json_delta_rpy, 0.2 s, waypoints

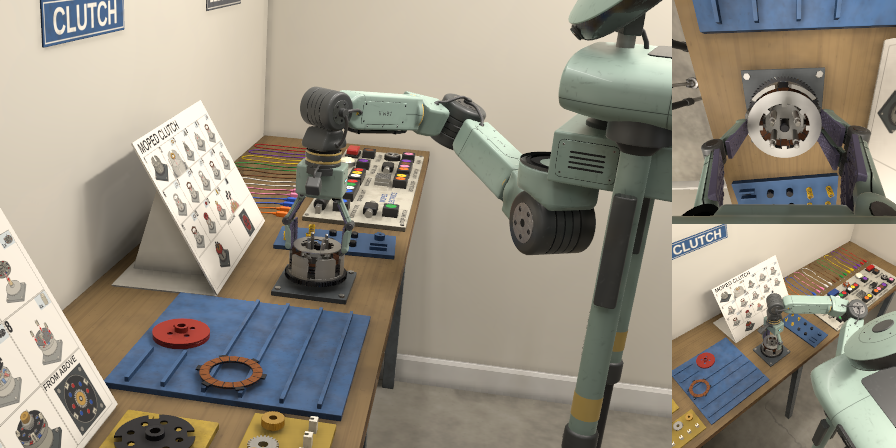R 616 97 906, 0 0 -100, 97 26 0, 86. Base. Camera -13 1371 1426, 40 -86 -32, -89 -44 6

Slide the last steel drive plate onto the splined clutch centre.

{"arm": {"position": {"x": 0.0, "y": 0.0, "z": -1.5}, "grip": 0.71}, "base": {"forward": -0.2, "left": -0.1, "turn_left": 0.0}}
